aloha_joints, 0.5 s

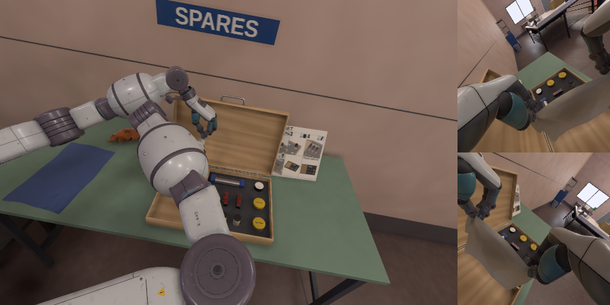R joints 129 45 -93 111 67 -109 112, 724 -222 338, 0 0 -100, 59 -81 0, 0, tips 23 48 153, 30 63 155, 7 59 153. L joints 108 3 -51 51 73 -80 -26, 918 -134 337, 0 1 -100, -41 91 1, 0, tips 17 -59 149, 31 -66 154, 5 -71 155. Torso joints 452. Base. Camera 295 -563 928, 67 31 -67, 52 -84 13
[1.876, 0.058, -0.890, 0.894, 1.282, -1.395, -0.448, 0.00, 0.017, -0.059, 0.149, 0.031, -0.066, 0.154, 0.005, -0.071, 0.155, 2.247, 0.794, -1.620, 1.931, 1.164, -1.902, 1.961, 0.00, 0.023, 0.048, 0.153, 0.030, 0.063, 0.155, 0.007, 0.059, 0.153, 0.452, 0.000, 0.000, 0.000]

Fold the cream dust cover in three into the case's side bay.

[1.820, 0.049, -0.902, 0.883, 1.272, -1.349, -0.466, 0.00, 0.026, -0.085, 0.136, 0.029, -0.043, 0.143, 0.006, -0.056, 0.148, 2.229, 0.810, -1.702, 1.942, 1.138, -1.830, 1.991, 0.00, 0.027, 0.087, 0.135, 0.028, 0.036, 0.142, 0.007, 0.051, 0.148, 0.460, 0.000, 0.000, 0.000]
